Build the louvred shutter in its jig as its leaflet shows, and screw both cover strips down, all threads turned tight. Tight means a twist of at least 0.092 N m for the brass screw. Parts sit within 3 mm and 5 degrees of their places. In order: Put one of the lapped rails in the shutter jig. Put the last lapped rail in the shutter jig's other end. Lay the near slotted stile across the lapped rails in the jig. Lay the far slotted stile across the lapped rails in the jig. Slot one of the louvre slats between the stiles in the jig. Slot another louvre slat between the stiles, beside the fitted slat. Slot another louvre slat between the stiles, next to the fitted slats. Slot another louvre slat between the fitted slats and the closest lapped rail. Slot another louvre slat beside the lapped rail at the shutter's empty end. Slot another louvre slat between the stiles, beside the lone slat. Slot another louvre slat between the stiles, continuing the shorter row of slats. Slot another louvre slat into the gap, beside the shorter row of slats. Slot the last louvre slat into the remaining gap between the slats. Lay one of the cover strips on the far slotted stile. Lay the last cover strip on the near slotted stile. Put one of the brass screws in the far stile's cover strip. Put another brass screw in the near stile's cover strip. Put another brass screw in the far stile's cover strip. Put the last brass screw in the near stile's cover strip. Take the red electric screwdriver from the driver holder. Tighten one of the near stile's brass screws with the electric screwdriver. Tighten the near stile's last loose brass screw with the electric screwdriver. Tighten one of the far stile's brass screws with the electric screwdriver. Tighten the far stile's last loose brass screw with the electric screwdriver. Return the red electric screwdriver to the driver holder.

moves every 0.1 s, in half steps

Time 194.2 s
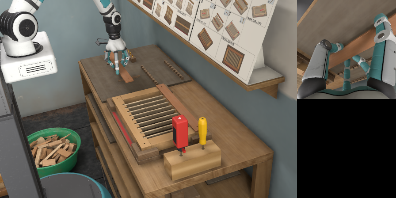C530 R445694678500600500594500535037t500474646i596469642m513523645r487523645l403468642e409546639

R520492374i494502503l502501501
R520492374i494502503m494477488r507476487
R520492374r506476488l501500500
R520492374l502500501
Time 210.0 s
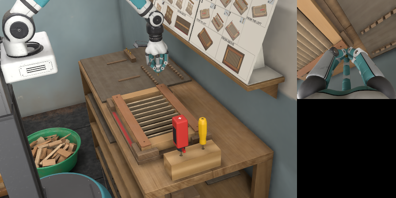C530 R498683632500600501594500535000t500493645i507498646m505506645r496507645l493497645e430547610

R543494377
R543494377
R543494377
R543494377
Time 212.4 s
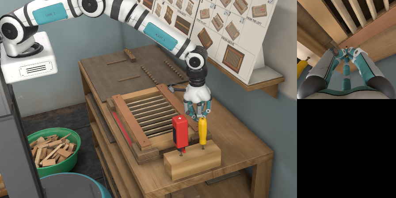C530 R532692541501600501594499534000t500493645i507498646m505506645r496507645l493498645e446578565

R498508499501500496500t501511493
R498508500t501511493
R499508502t502511493
R499506502t502511493
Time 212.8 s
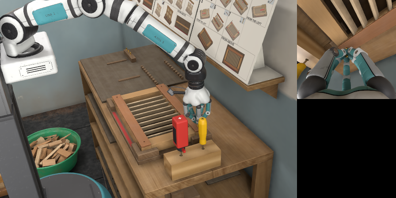C530 R532694541502600501594497534000t500493645i507498646m505506645r496507645l493498645e446579564

R496508501t502511493
R496510499t502511493
R498498500t502511493
Rt502511493l511505493
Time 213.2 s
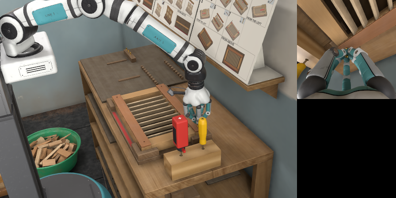C530 R532694541503600501594497534000t500493645i507498646m505506645r496507645l493498645e446579564

R498498500t502511493
Rt502511493
Rt502511493
Rt502511493
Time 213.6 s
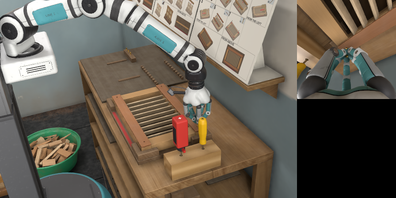C530 R532694540502600501594497534000t500493645i507498646m505506645r496507645l493498645e446579564

R496498501t502511493
R496494499t502511493
R496488499t502511493
R498486500t502511493
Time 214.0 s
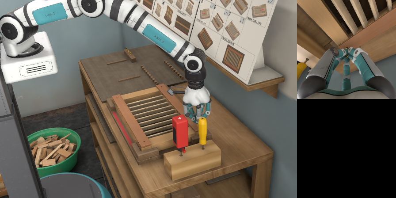C530 R532693540502600501594497534000t500493645i507498646m505506645r496507645l493498645e446578564

R499488502t502510493
R499492502t502510493
Rt502510493
Rt502510494
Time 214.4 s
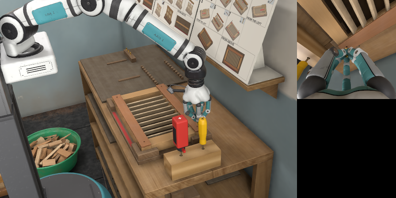C530 R532692540502600501594497534000t500493645i507498646m505506645r496507645l493498645e446577565

Rt502510494
Rt502510494
Rt502511493m494492494
R497498503t502511493
Rt502510494
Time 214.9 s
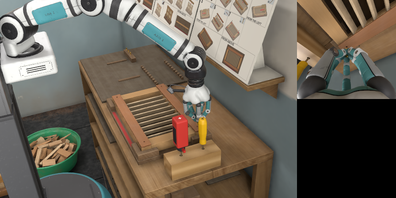C530 R532692541502600501594497534000t500493645i507498646m505506645r496507645l493498645e446577565

Rt502510494
Rt502510494
Rt502510493
Rt502510493
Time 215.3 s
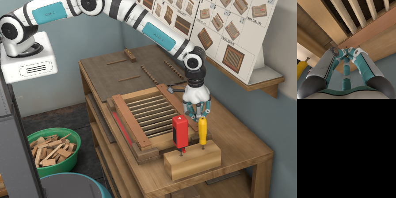C530 R532692541502600501594497534000t500493645i507498646m505506645r496507645l493498645e446577565

R498500500502498500500t502510493
R498502500t502510494
R496506501t502510494
R497506503t502510494
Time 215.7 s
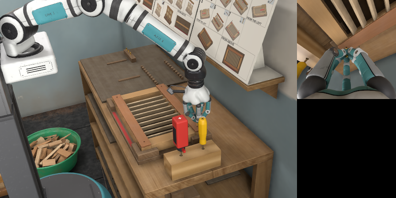C530 R532693541502600502593497535000t500493645i507498646m505506645r496507645l493498645e446578564

R499508502t502510494
R498508500t502510494
R496508499t502510494
R496506499t502510494
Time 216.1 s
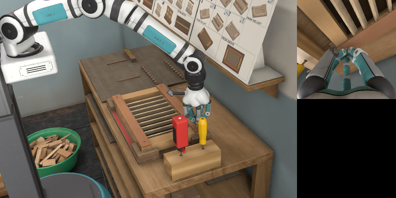C530 R531695541502600502594497535000t500493645i507498646m505506645r496507645l493498645e446579564

R498506500t502510494
R498506500t502510494
R498506500t502510493
R498508500t502510493
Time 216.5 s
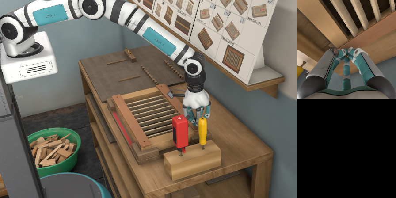C530 R531697541502600502594497535000t500493645i507498646m505506645r496507645l493498645e447580564

Rt502510493
Rt502510494
Rt502510494
Rt502510494l511505493
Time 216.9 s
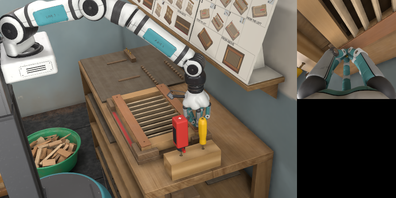C530 R531698541502600502594497535000t500493645i507498646m505506645r496507645l493498645e447581564

Rt502509494i489504493m495493495l510504494
Rt501504497i495502497m498497498r503495496l504502497
Rt500499500i501500500m500501500r500501500l500500499
Rl499500500
Rt500499500m500501500r500501500
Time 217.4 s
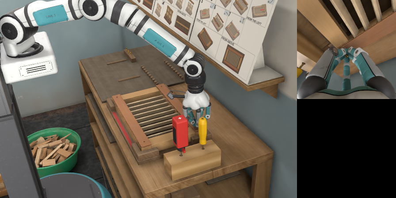C530 R531698541502600502594497535002t500492645i508498647m506507646r495508646l491498645e447581564

Ri501500500m500500499r499500500l499500500
Rt500498500i502499500m501501500r498501500l498499500
Rt500494500i508498500m503505500r495505500l493498500
Rt500491501i511497500m503507501r494507501l491498501
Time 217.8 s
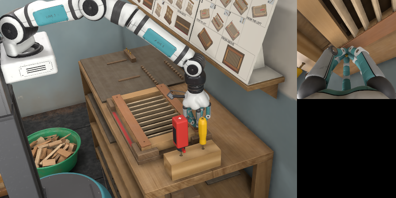C530 R531698541502600502594497535006t500489645i511497647m507509646r493510646l489497645e447581564

Rt500492501i509497500
Rm502504501l495499501
Ri502499500
Rm501501500l499499500
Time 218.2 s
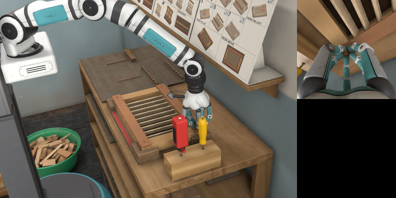C530 R531698541502600502594497535021t500481646i519494646m509515647r488515647l482495646e447581564

R498492500
R496482501i499500500m501500500
R494462510m502500500l500499500
R491444523
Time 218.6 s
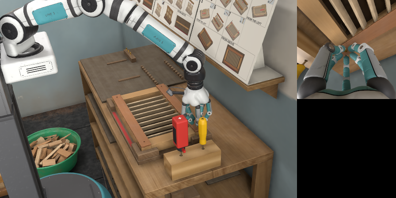C530 R531693542503600502594497535022t500481646i519495646m511515647r488516647l481494646e446578564

R478450556
R462472593
R453490618
R453496624
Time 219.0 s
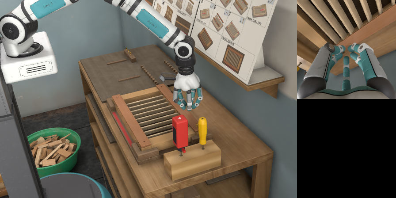C530 R524688562503600502594497535022t500481646i518495646m511515647r488516647l482494646e443564573

R453498624
R452496622
R452496622500500502500
R452498622
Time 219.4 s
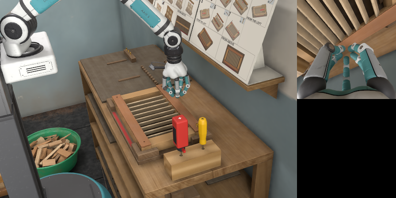C530 R514688588502600501594497535022t500481646i518495646m511515647r488516647l482494646e439555586

R452498622
R452496622
R452496622
R454498622
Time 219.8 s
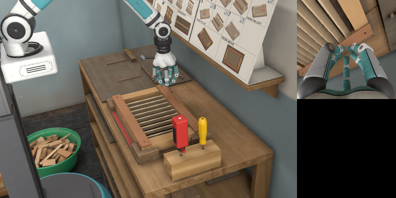C530 R504688614502600501594497535022t500481646i518495646m511515647r488516647l482494646e435550599

R454498622
R454498622500500502500
R454496622
R452498620
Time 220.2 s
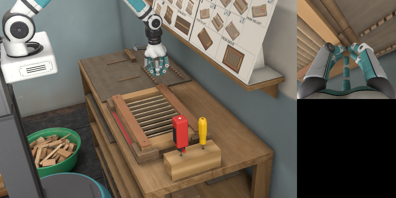C530 R495687641502600500594498535022t500481646i518495646m511515647r488516647l482494646e430549613

R452498620
R454498620
R454496622
R454496622
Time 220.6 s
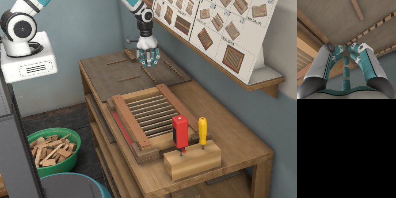C530 R485687667502600500594498535022t500481646i518495646m511515647r488516647l482494646e425551626

R454498620
R453498618500500502500
R454496620
R454496620
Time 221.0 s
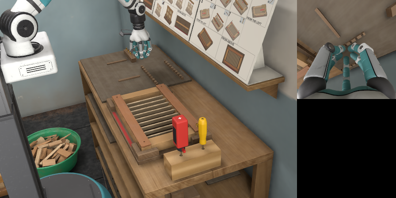C530 R475687693501600500594499535022t500481646i518495646m511515647r488516647l482494646e420555639

R454496620
R454498620
R454498620
R454498620
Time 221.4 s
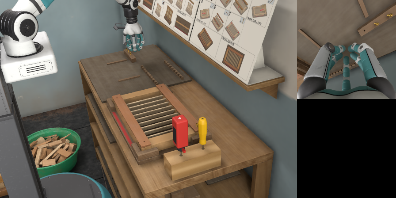C530 R465687719501600500594499535022t500481646i518495646m511515647r488516647l482494646e414564651

R455500617
R458508612
R466526590500500502500
R473546562
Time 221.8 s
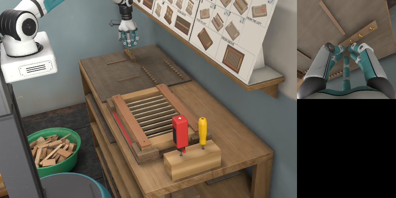C530 R457691741500600499594500535022t500481646i518495646m511515647r488516647l482494646e410581662

R485548532
R494534512
R498514500
R500504498
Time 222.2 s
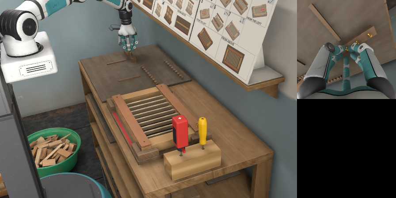C530 R456698744500600500594500535022t500481646i518495646m511515647r488516647l482494646e409591664

R500498498
hold
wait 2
R499496496
R499496494
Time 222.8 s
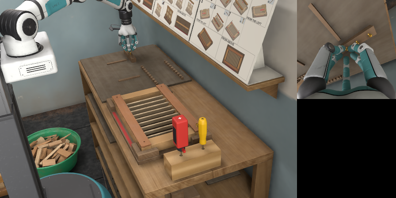C530 R456698744500600500594500535022t500481646i518495646m511515647r488516647l482494646e409591664

hold
hold
R500506498
R501514498
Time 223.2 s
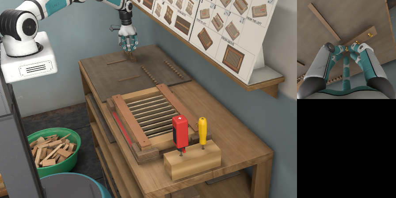C530 R456699744500600500594500535022t500481646i518495646m511515647r488516647l482494646e409592664

R501522498
R501524498
R500520498
R500512498
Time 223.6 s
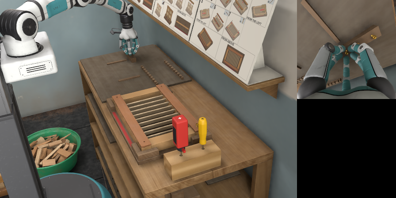C530 R457704744500600500594500535022t500481646i518495646m511515647r488516647l482494646e410597664

hold
hold
hold
Rt500503500i497500500m498497500r502497500l503501500
Rt500504500i496501500m497496500r503496500l504501500
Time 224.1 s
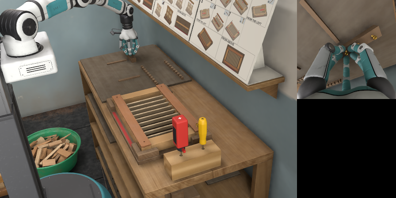C530 R457704744500600500594500535020t500483646i517494646m511514647r489515647l482494646e410597665

Rt500504500i496501500m497496500r503496500
Rt500504500i495501500m496496500r504495500l504502500
Rt500504500i495501500m496496500r504495500l504502500
Rt500504500i495502500m496496499r504495499l504502500
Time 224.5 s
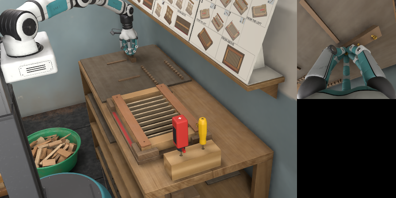C530 R457704744500600500594500535009t500487647i512496647m507510647r493510648l487496647e410597665

Rt500505500i495502500m496495499r504495499l505501500
Rt500502500i494502500m496494501r505494501l505502500
Rt500500499i493502501m500499499r501498499l506502499
Rt500504498i495502497m497496496r504495496l504501497
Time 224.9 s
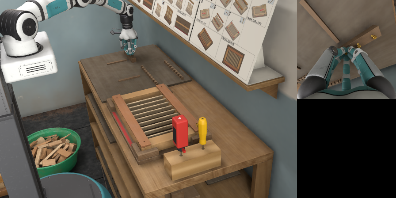C530 R457704744500600500594500535006t500487647i510497650m506508649r494508649l489496648e410597665

Rt500509495i490503492m493491491r507490490l510503493
Rt500513494i485505488m490487490r510487489l514504490
R497492497t500511494i486505489m491488491r509487490l514504491
R497482497m492489492l513504492
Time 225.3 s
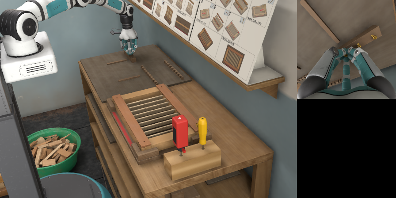C530 R457704744500600500594500535000t500492646i507498646m504505645r496505646l492497645e410597664

R497460497i487504491r508488491
R499432494r509488490
R500422475
R505434441
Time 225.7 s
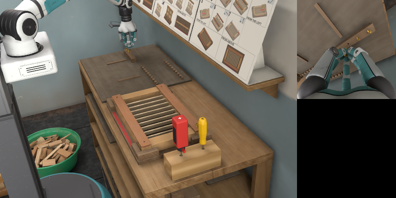C530 R457691741500600500594500535000t500492646i507498646m504504645r496505646l492497645e409585663

R508452412
R511470389
R510486375
R512492368
